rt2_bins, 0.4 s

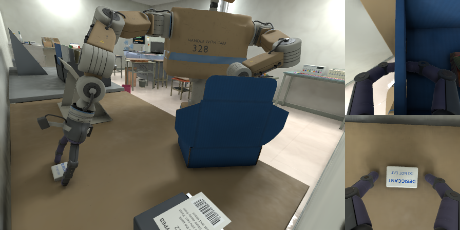R 510 -538 15, 21 -35 -91, -85 -53 0, 88, tips 0 -54 146, 0 51 146. L 435 54 9, 57 6 -82, 4 -100 -4, 4, tips 0 12 129, 0 -9 130. Base. Camera 928 -316 352, -91 16 -38, 14 99 8

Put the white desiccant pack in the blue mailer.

0 128 128 128 128 128 128 123 128 129 128 128 125 128 128 128 128 128 128 128 255 128 128 128 128 128 128 128 128 128
